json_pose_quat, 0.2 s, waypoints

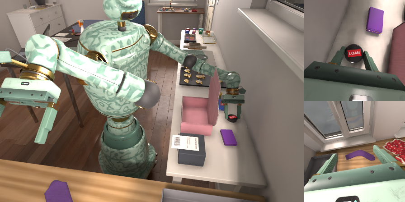R 262 -621 431, 31 -81 -50, -93 -37 2, 110. L 648 174 23, 27 -58 -77, -90 -43 0, 55. Base. Camera 644 -722 713, -39 70 -59, 88 48 -1
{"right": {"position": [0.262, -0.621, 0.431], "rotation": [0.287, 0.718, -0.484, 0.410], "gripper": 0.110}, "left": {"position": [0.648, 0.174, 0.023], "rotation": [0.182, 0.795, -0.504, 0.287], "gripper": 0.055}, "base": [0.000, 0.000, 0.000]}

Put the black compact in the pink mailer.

{"right": {"position": [0.261, -0.621, 0.431]}, "left": {"position": [0.641, 0.185, 0.056], "rotation": [0.182, 0.794, -0.504, 0.287], "gripper": 0.049}}
